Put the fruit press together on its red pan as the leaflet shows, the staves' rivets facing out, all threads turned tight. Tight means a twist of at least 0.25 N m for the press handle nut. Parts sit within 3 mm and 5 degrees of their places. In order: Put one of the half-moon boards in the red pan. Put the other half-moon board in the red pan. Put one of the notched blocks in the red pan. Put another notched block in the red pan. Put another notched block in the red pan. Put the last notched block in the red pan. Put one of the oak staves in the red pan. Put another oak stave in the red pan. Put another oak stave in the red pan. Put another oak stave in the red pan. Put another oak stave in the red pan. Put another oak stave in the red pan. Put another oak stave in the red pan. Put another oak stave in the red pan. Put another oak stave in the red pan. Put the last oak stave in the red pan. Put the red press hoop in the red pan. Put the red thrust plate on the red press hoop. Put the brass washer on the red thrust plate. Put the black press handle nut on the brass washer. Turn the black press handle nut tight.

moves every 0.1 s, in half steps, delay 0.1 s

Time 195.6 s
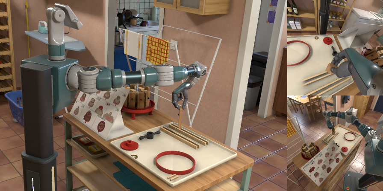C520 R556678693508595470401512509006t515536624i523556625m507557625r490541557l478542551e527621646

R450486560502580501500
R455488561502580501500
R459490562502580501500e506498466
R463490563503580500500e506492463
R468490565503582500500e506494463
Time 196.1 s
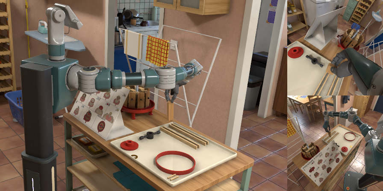C520 R544674709486595472432511572006t515536624i523557625m505557625r490542556l478542551e529621638

R469492566503582500500e503496463
R473494567503582500500e502492473
R478496568503580500500
R481496571504580498500
R485496572503582497500
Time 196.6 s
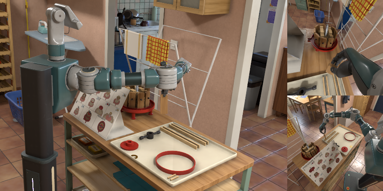C520 R537673728470595489498510599006t515536624i523557625m505557625r490542556l478542551e529619631

R487496573503580497500
R487496573503576497500e492468543
R487498573503574497500e487464558
R487498576503574497500e480464575
R481502579503574497500e471470594
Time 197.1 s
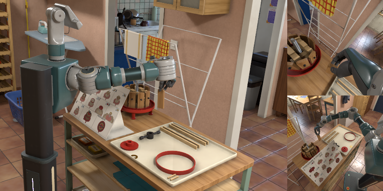C520 R534672749472595512562509578006t515536624i523557625m505557625r490542556l478542551e528612639

R477504584503576497500e459476611
R470506586501574498500e447486621
R463508585500570497500e434498628
R457512574500558497500e430508617
R452514561501546498500e432514597
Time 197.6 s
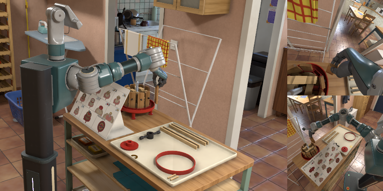C520 R528675772486596526597508524006t515536624i523557625m505557625r490542556l478542551e516606667

R459512541501532498500
R466508526501516498500
R480506511500506500500
R490502502
hold
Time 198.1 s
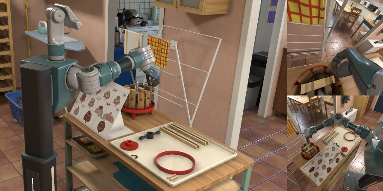C520 R520678780492596528600507505006t515536624i523557625m505557625r490542556l478542551e504609683

R496498499
hold
hold
R494504498508496497500
R491508495515492498500
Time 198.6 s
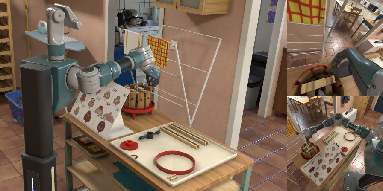C520 R520678781492595529600507505006t515536624i523557625m505557625r490542556l478542551e504609684

R491506492513494498500
hold
Rt500517494m500489494r500501499
hold
hold
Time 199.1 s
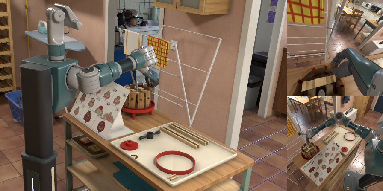C520 R519679780492593535599505509006t515536624i523557625m506557625r490543556l478542551e507609680

R494502498
R494504498
R494506498
R496508499502500501500
R496510499
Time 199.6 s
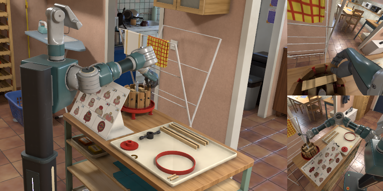C520 R518680780492593535599505509006t515536624i523556625m506557625r490543556l478542551e507609681

R497508497500500500500
R497508497
R497510497
R496510499
R496508499
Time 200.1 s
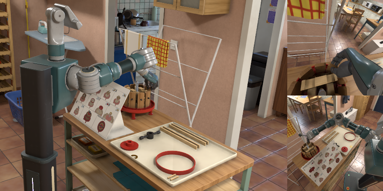C520 R518683780492593536599506509006t515536624i523556625m506557625r490543556l478542551e507611681

R496508499
R497508497
hold
hold
hold
hold
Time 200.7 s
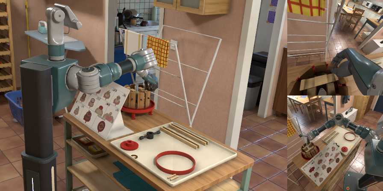C520 R518685780492593536599506509006t515535624i523556625m506557625r490543556l478542551e507612681

hold
Rt500509497i499497498m500494497
R497498500t499500500i500499500m500499500
R497496500t500499500i500501500m500501500
R496490499t500499500i500502500m500502500
R497474497t500499500i500503500m500502500e498486499
R498458490t500498500i500503500m500503500e504476490
R500456457498494499500t500492500i500508500m500508500r500499504l500499503e526468461
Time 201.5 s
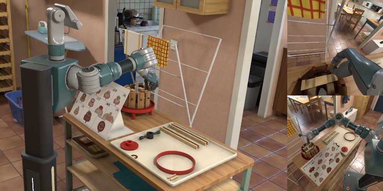C520 R518682780492593536599506509011t515533625i523559625m507559625r490543556l478542551e507611681

R503472420497486497500i500508500m500509500e550474427
R507496389497480495500r500498507l501498506e568498400
R506520375497476495500l500499503
R505532372495472493500i500501500r500500503
R503534375494470492500r500500502l500500502e551536377
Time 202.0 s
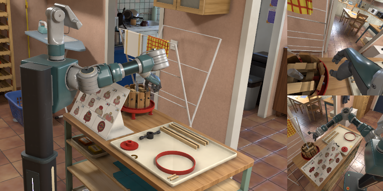C520 R520680755490594532597502524027t515526625i523568625m507568625r490541563l478539556e520607660

R501532377494468492500r500500502
R503532375495468493500e530552362
R504532374497466492500r500500502l501500502
R506532375495464490500
R509532378495464490500
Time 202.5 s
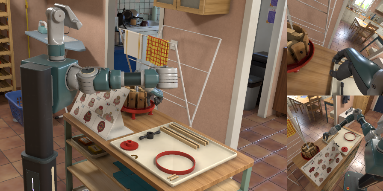C520 R522688722490596525585496552028t515525625i523568625m507569625r490541566l479539559e529617624

R510530379498464490500
R514528377499464489500
R517526377499462489500
R519526378499462489500
R519526381501464490500
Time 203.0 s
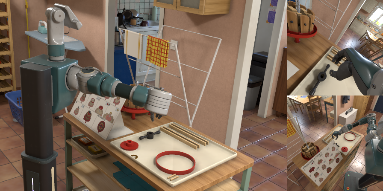C520 R526696689492598520563489577028t515525625i523568625m507569625r490541566l479539559e519629584

R520520398501468490500
R518514415502474491500
R516514427501476493500e468442470
R515512434501480493500e476452479
R517510441501482493500e473484476
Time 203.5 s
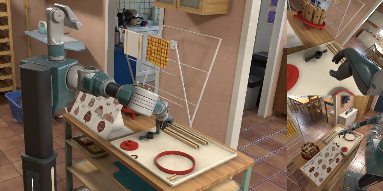C520 R532701665494598520540484590028t515525625i523568625m507569625r490541566l479539559e504623563

R515508447500484494500e465522470
R509508450501484496500
R512510441501480496500
R521514415502474494500
R529518390507468492500
